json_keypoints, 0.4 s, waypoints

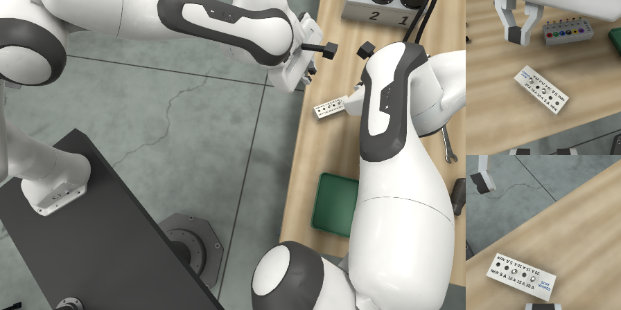R 843 -128 124, 3 57 -82, 100 -4 1, 0. L 772 -10 131, 20 -61 -76, -95 -30 0, 21. Camera 371 -215 756, 15 28 -95, 73 -68 -8
{"right": {"points": [839.5, -197.2, 222.4, 832.9, -127.9, 124.2, 852.9, -128.7, 124.3]}, "left": {"points": [748.6, 63.6, 223.2, 753.0, -16.1, 131.3, 791.9, -3.8, 131.5]}}

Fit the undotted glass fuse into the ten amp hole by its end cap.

{"right": {"points": [839.8, -196.5, 224.2, 832.5, -127.4, 125.8, 853.0, -128.3, 125.8]}, "left": {"points": [748.7, 64.2, 222.6, 753.0, -16.0, 131.1, 791.8, -3.6, 131.2]}}
